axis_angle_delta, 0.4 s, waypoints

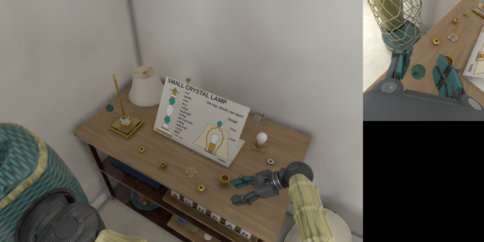R 534 -443 78, -33 69 -64, 90 43 0, 57. Base. Camera 30 -544 943, 58 40 -71, 54 -84 -3

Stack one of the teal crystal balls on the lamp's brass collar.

position: 0.0 -0.1 -4.1; rotation: -0.59 0.41 -0.69 0.7
base: 0.0 0.0 0.0
